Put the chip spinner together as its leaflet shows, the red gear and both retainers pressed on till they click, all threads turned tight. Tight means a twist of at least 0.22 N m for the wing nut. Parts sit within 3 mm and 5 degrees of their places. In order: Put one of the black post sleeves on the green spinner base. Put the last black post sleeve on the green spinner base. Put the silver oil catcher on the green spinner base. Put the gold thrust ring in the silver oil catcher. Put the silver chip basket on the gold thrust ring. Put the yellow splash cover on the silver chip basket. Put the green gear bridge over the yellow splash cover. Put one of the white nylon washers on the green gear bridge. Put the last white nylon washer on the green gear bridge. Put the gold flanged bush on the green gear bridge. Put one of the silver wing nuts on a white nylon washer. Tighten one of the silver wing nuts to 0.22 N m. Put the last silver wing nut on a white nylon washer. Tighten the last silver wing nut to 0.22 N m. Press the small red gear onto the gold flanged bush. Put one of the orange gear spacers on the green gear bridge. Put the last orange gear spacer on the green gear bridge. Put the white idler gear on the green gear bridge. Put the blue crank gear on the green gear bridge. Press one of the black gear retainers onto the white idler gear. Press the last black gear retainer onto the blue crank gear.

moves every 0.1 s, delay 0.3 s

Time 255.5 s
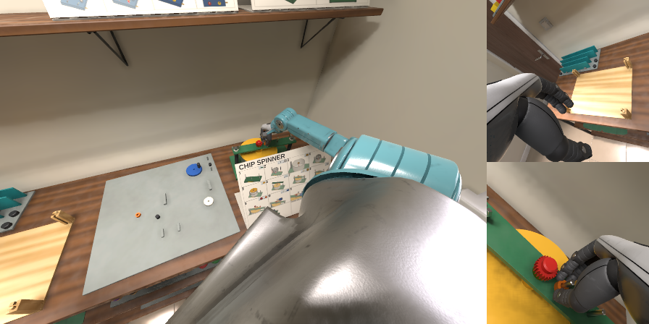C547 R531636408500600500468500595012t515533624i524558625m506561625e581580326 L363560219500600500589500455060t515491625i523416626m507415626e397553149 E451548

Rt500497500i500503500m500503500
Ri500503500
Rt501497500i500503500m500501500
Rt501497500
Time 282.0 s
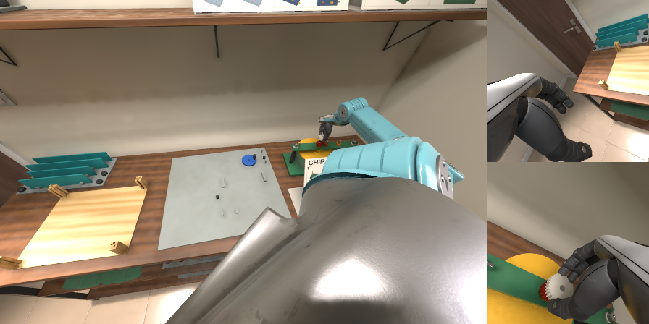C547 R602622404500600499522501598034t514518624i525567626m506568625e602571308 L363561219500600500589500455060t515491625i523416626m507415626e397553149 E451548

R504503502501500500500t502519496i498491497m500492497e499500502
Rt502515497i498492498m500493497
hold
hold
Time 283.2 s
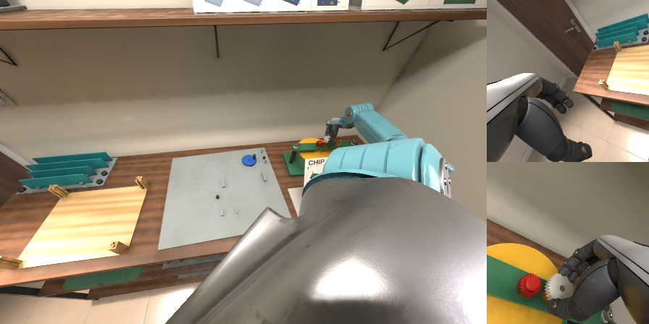C547 R608629407500600500522500598035t515518624i524567626m506568625e600572311 L363561219500600500589500455060t515491625i523416626m507415626e397553149 E451548

Rm500493498
Rt501515498
hold
hold
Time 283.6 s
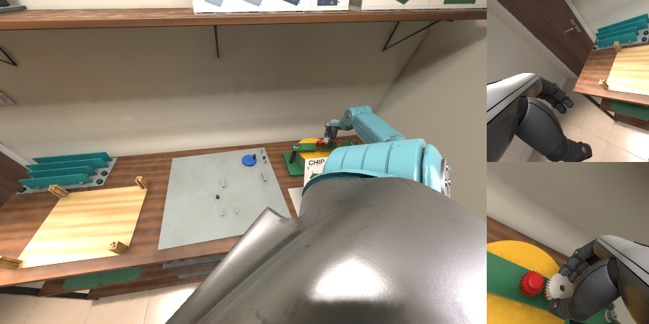C547 R608631407500600499522501598035t515518624i524567626m506568625e599572312 L363561219500600500589500455060t515491625i523416626m507415626e397553149 E451548

hold
R500505500
R500510500
R500510500
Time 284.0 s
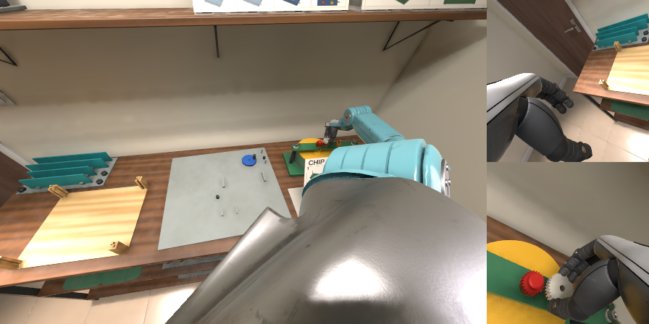C547 R608630407500600500522500598035t515518625i524567626m506568625e599572312 L363561219500600500589500455060t515491625i523416626m507415626e397553149 E451548

R499506500t501512498i499494498m500495498
R500503499t500504500i500498500m500498500
Rt500499500i500501500m500501500
Rt500498500i500501500m500501500
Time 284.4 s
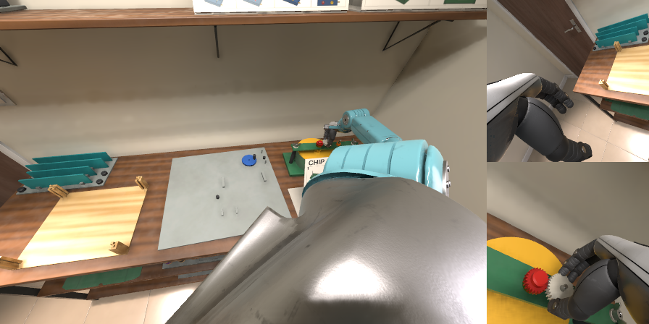C547 R608634407500600499522501598035t515518625i524567626m506568625e598573312 L363561219500600500589500455060t515491625i523416626m507415626e397553149 E451548

Rt500498500i500502500m500502500
Rt500498500i500502500m500502500
R500500500t500497500i500503500m500503500
Rt500499500
Rt501502500i500504500m500503500
Rt501504500
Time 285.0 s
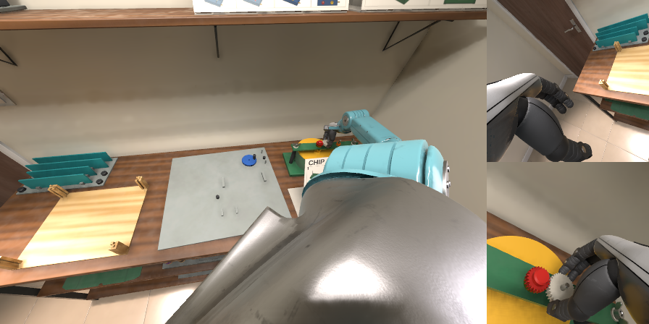C547 R608634407500600499522501598043t514514625i524572626m506572625e598573312 L363561219500600500589500455060t515491625i523416626m507415626e397553149 E451548

hold
hold
hold
R499488500t500501500
R496476502500501500500t500504500i500496500m500497500
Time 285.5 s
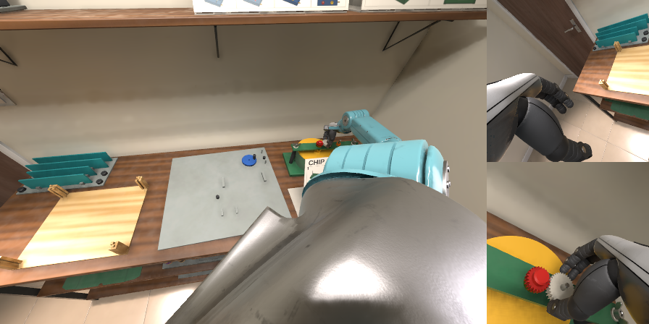C547 R608634407500600499522501598043t515517625i524575626m506575625e598573312 L363561219500600500589500455060t515491625i523416626m507415626e397553149 E451548

R485472506t500505499i499496499m500498499
R472478512500502500500t501511498i499493499m500495499
R460491517t500502500i500498500m500499500
R453502519500502500500t500507499i500496500m500497500e488495521
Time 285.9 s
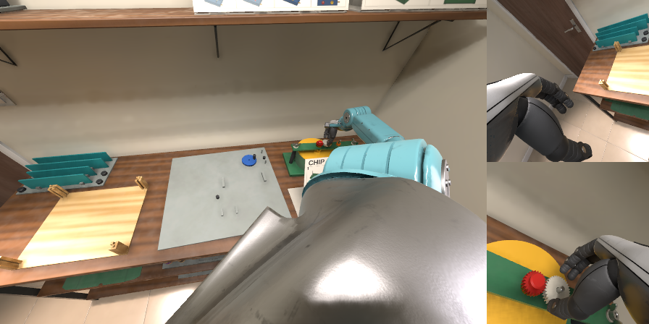C547 R607628407500600500523500597039t515519625i524573626m506574625e599571312 L363561219500600500589500455060t515491625i523416626m507415626e397553149 E451548

R450510519t499497501i500502500m500500501
R450512518500502500500i500502500
R450513515
R450513511500502500500
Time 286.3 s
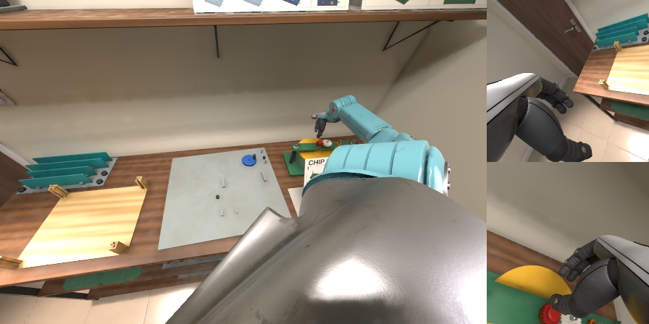C547 R590625414500600500525500597029t515526624i524569625m506571625e595569320 L363561219500600500589500455060t515491625i523416626m507415626e397553149 E451548

R449514505t500499500
R448514501500501501500
R448515496500502501500
R448514492
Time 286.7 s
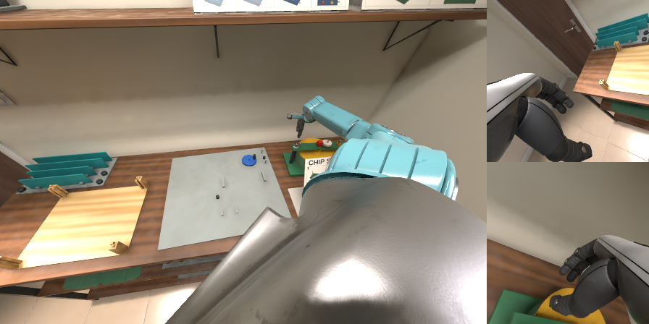C547 R569631420501600499528500596033t515523625i524571625m506571626e585571329 L363561219500600500589500455060t515491625i523416626m507415626e397553149 E451548

R448514488500501500500
R450514487500501500500
R451517487500502500500
R453521488500502500500
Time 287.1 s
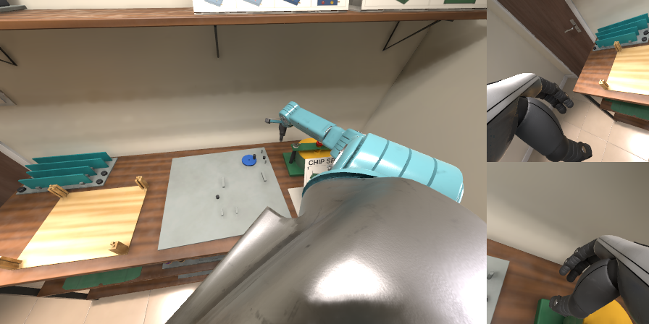C547 R547637418500600499530501595034t515523624i524571625m506571626e574580331 L363560219500600500589500455060t515491625i523416626m507415626e397553149 E451548

R459524490
R466525493500501500500
R475523497
R484520499
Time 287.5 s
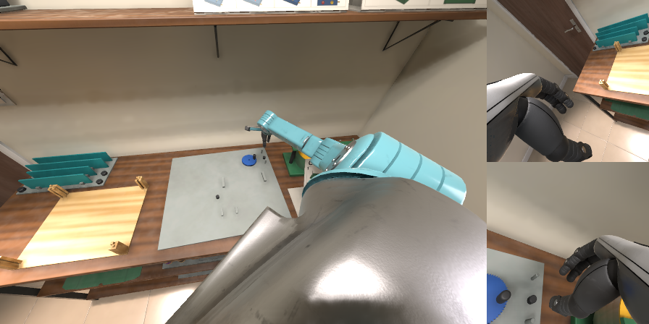C547 R527644412501600499533501594034t515523624i524571625m506571626e562588331 L363561219500600500589500455060t515491625i523416626m507415626e397553149 E451548

R492512499
hold
hold
R501500500
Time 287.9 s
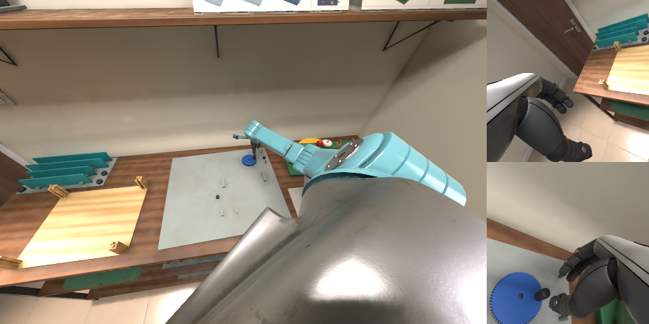C547 R518653411501600499534501594034t515523624i524571625m506571626e553591330 L363561219500600500589500455060t515491625i523416626m507415626e397553149 E451548

hold
hold
R501510500
R501520500500501501500
R501524499
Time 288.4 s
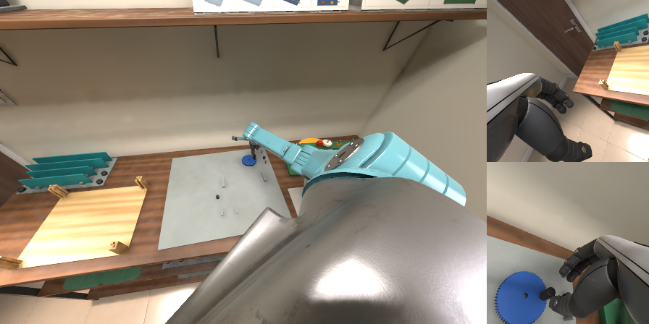C547 R518653411501600499534500594034t515523624i524571625m506571626e553591330 L363561219500600500589500455060t515491625i523416626m507415626e397553149 E451548

R500520500
R500516500500500500500
R500511500
R500508500
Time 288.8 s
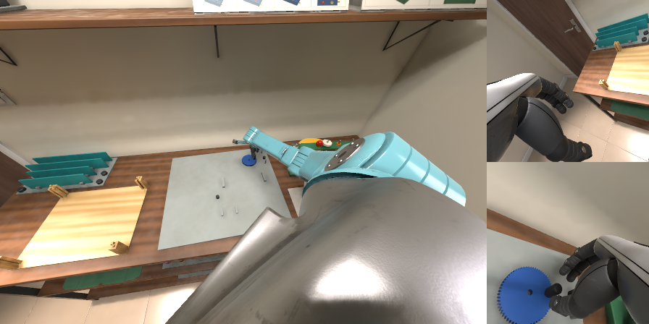C547 R518661411500600499534501594034t515523624i524571625m506571626e549593329 L363561219500600500589500455060t515491625i523416626m507415626e397553149 E451548

R500506500
hold
hold
hold
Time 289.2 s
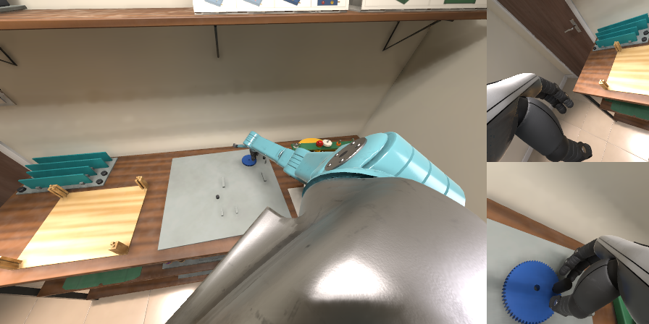C547 R518665411500600499534501594034t515523624i524571625m506571626e547593329 L363560219500600500589500455060t515491625i523416626m507415626e397553149 E451548

Rt500505500i500495500m500494500
hold
Rt500505500i500495500m500494500
Rt500505500i500495500m500494500
Rt500505500i500495500m500494500
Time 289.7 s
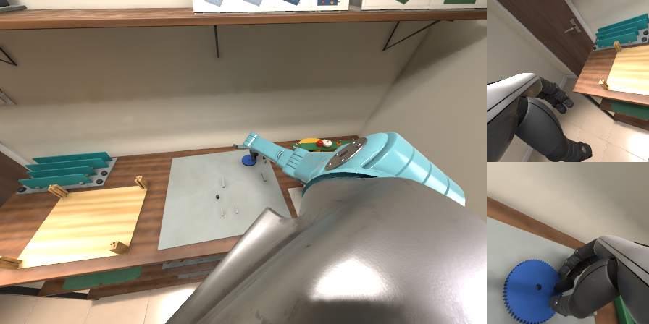C547 R518666411500600499534501594029t515525624i524569625m506568626e547593329 L363560219500600500589500455060t515491625i523416626m507415626e397553149 E451548

Ri500495500m500494500
Rt500504500i500495500m500494500
Rt500505500i500495500m500494500
Rt500501500i500494500m500499500
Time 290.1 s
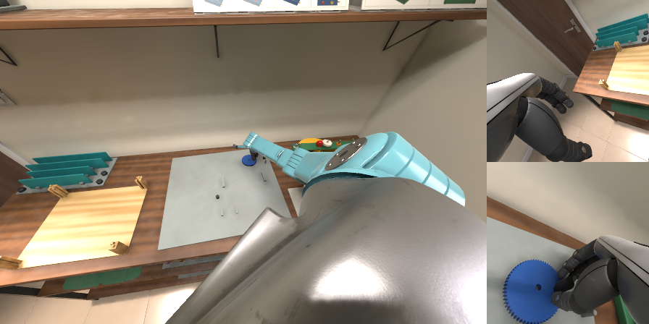C547 R518666411500600499534501594017t515531624i524563626m506561626e547593329 L363561219500600500589500455060t515491625i523416626m507415626e397553149 E451548

Ri500494500m500500499
Rt501508498i499497499m500495498
Rt502518494i498494497m499490496
Rt502522492i498493496m499489495
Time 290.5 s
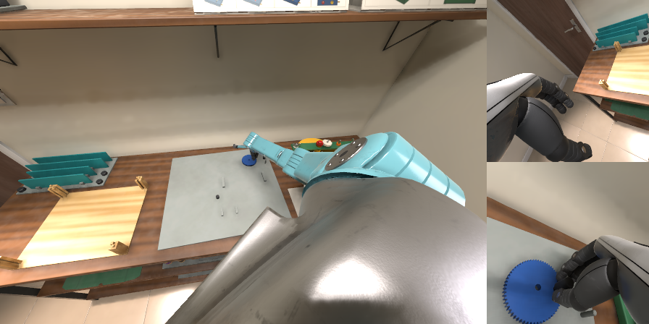C547 R518666411500600499534501594011t515532625i524558626m506558626e547593329 L363561219500600500589500455060t515491625i523416626m507415626e397553149 E451548

Rt502520493
Ri498491496
hold
hold
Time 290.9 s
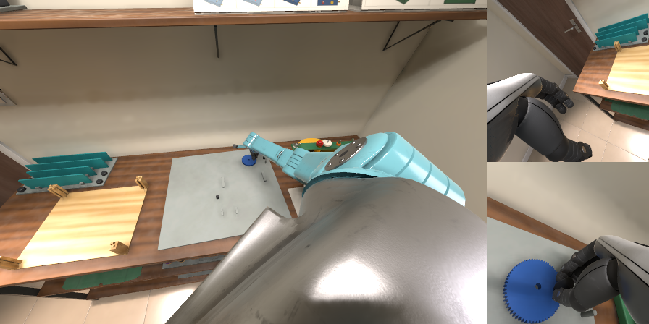C547 R518666411500600499534501594008t515534624i524558625m506556626e547593329 L363561219500600500589500455060t515491625i523416626m507415626e397553149 E451548

hold
hold
hold
R500499500
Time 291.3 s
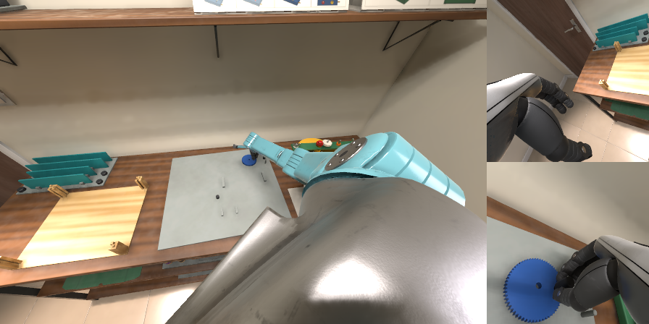C547 R518666411500600499534501594008t515534624i523558625m506556625e547593329 L363560219500600500589500455060t515491625i523416626m507415626e397553149 E451548

hold
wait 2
R500488500
R500474500
R502462501t500519494m500491497e521491505
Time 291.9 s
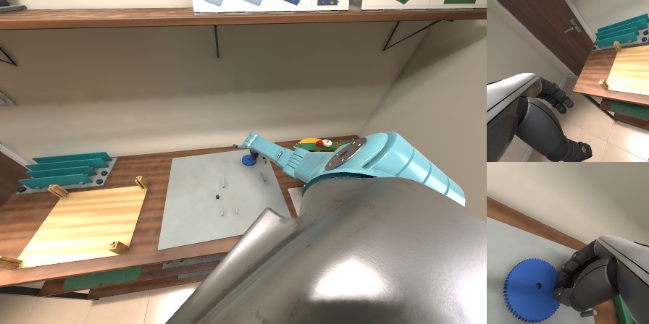C547 R518666411500600499534501594008t515534624i523558625m506556625e547593329 L363560219500600500589500455060t515491625i523416626m507415626e397553149 E451548

R505456501500501500500t500520493i499490497m500491496
R514453503t501523491i498489496m500489495
R524455506t501525490i498487495m499487494
R536463509499501500500t502526489m499487493
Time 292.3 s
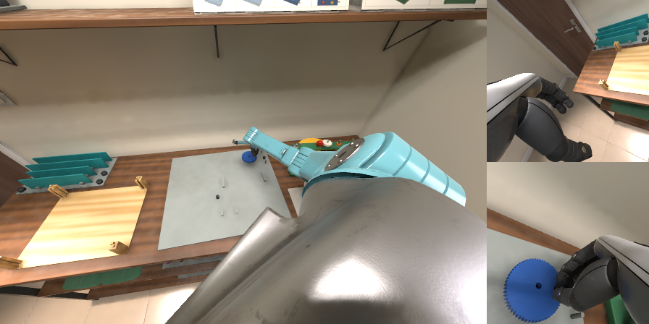C547 R519654411500600500534500594008t515534624i523558625m506556626e555590330 L363561219500600500589500455060t515491625i523416626m507415626e397553149 E451548

R543472511i497487495
R548479512500501500500
R550483513
R552485511500501500500
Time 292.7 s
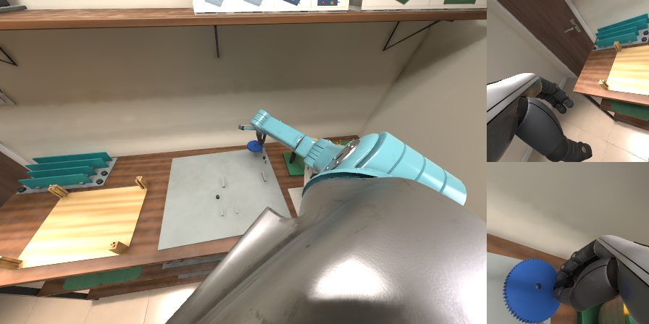C547 R530637414500600499536501593007t515535624i525557625m506556626e567584332 L363561219500600500589500455060t515491625i523416626m507415626e397553149 E451548

R552486510
R552486507500501499500
R552485505
R552485502501501500500
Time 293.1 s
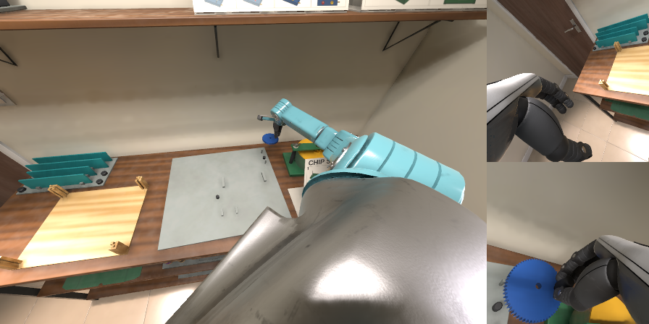C547 R551631419500600499537501593007t515535624i524558626m506556626e578576331 L363561219500600500589500455060t515491625i523416626m507415626e397553149 E451548

R552485499501502500500
R552485496
R552486493
R552486490
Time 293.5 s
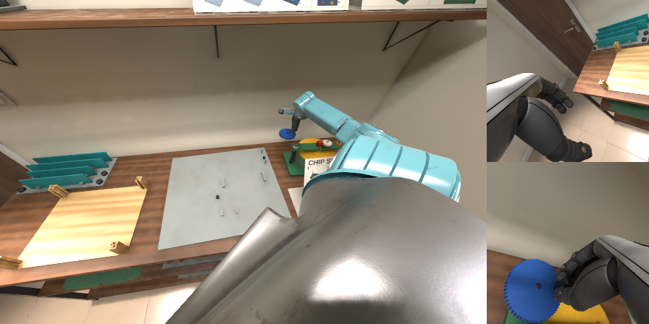C547 R573625420500600500538500592007t515535624i524558626m506556626e588570327 L363561219500600500589500455060t515491625i523416626m507415626e397553149 E451548

R551486487500501499500
R550486486
R550487485500502500500e513496486
R551490485
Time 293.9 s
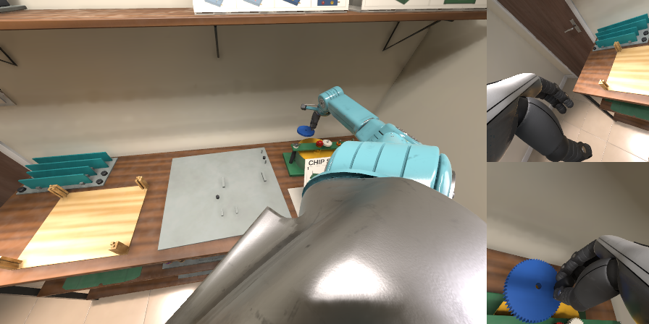C547 R595618417500600500539500592007t515535624i524558626m506556626e594568321 L363561219500600500589500455060t515491625i523416626m507415626e397553149 E451548

R550495485500501499500t501525490i497486494m499488494
R545504488500501499500
R539512491
R528517495
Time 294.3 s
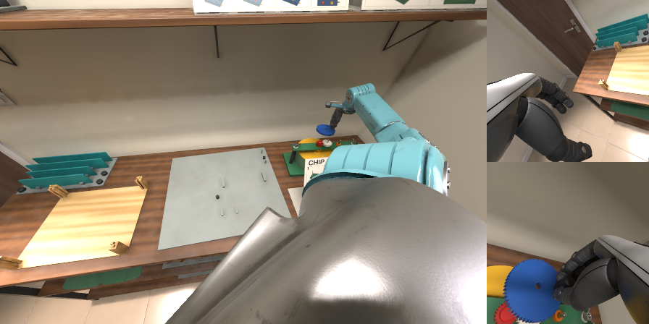C547 R616614411500600501541500591007t515535624i524558626m506556626e599567316 L363561219500600500589500455060t515491625i523416626m507415626e397553149 E451548

R518517498
R509510499
R503503500
R500500500
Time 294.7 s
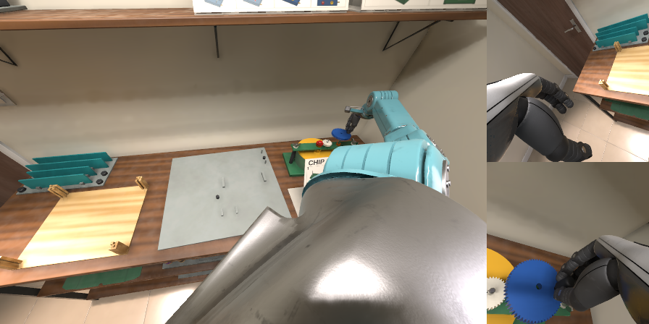C547 R630619408500600500541500591007t514535624i524558625m505556626e598567317 L363561219500600500589500455060t515491625i523416626m507415626e397553149 E451548

hold
hold
R500504500501502500500
R500508499502503499500
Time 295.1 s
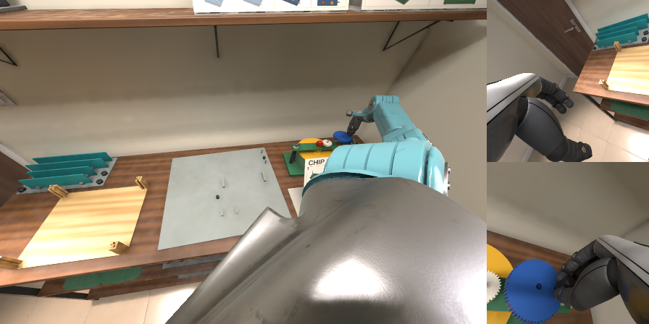C547 R632621408501600501541499591007t514535624i524558625m505556626e598568317 L363561219500600500589500455060t515491625i523416626m507415626e397553149 E451548

R499509499
R499509500501501500500
R500507501
R500506500
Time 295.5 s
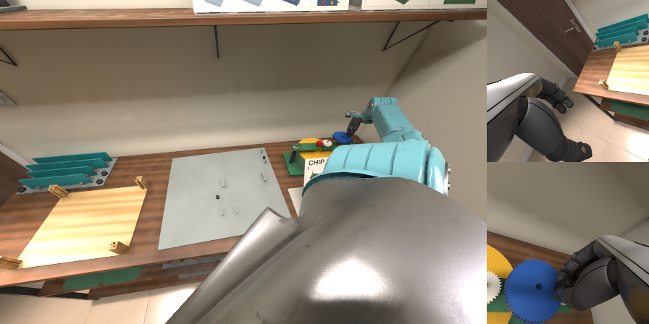C547 R632623407502600502544497590007t514535624i524558625m505556626e598569316 L363561219500600500589500455060t515491625i523416626m507415626e397553149 E451548

R500505500
R500505500
hold
hold
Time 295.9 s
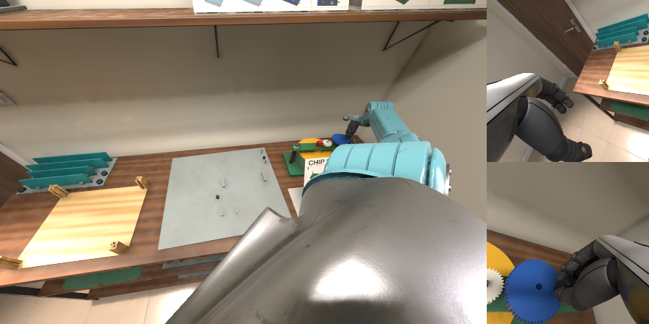C547 R632626408502600503544497590007t514535624i524558625m505556626e597570317 L363561219500600500589500455060t515491625i523416626m507415626e397553149 E451548

hold
R500505500
R500510500
R500509500
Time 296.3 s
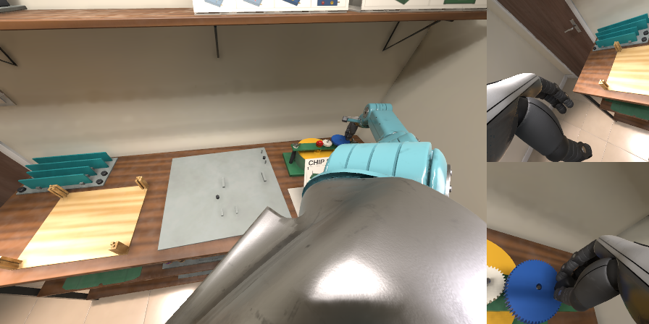C547 R632627408502600503544497590007t514535624i524558625m505556626e597570317 L363561219500600500589500455060t515491625i523416626m507415626e397553149 E451548

R500506500t501519493i498489496m501491496
Rt500506498i499496499m501497499
Rt500499500i500501500m500501500
Rt500499500i500501500
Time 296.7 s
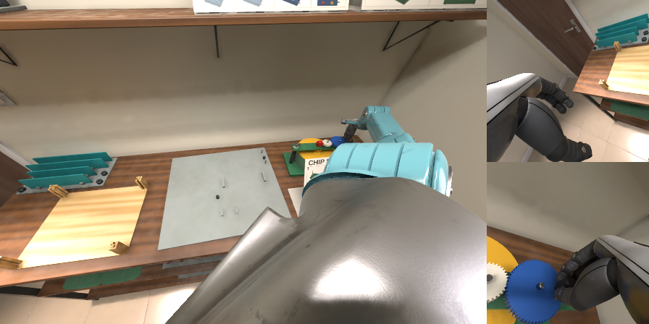C547 R632630408502600503544497590007t514535624i524558625m505556626e595571318 L363561219500600500589500455060t515491625i523416626m507415626e397553149 E451548

Rt500499500i500502500m499501500
Rt500498500i500502500m499502500
Rt500498500i499502500m499503500
Ri499502499m500502499
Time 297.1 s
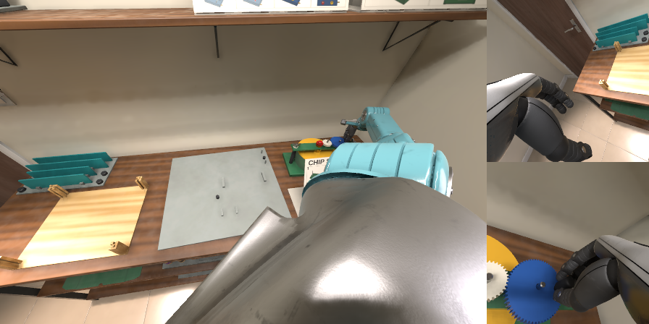C547 R632630408502600503544497590011t514533624i524559626m505558626e595571318 L363561219500600500589500455060t515491625i523416626m507415626e397553149 E451548

hold
Ri501500500m501502500
Rt501500500i501500500m501502500
Rm501502500
Rt501501500m501501500
Rm501500500
